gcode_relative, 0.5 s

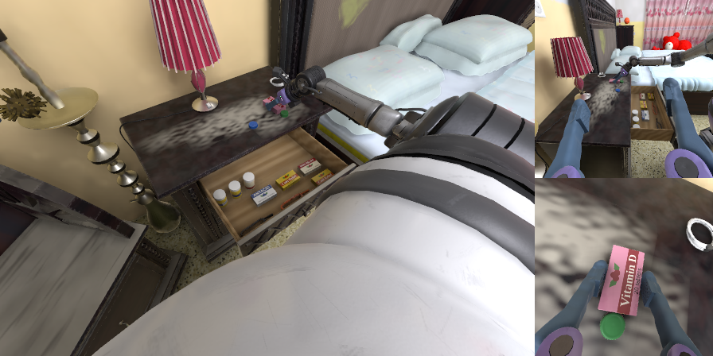R 562 -577 179, 71 -5 -70, -6 -100 1, 45. L 546 70 458, -10 -99 -7, -97 8 23, 100. Camera 91 -52 649, 41 -42 -81, -72 -70 0

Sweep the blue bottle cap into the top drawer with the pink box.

T1 G91 G1 X-61.3 Y4.4 Z0.8 A0.0 B0.0 C0.0 S44.0
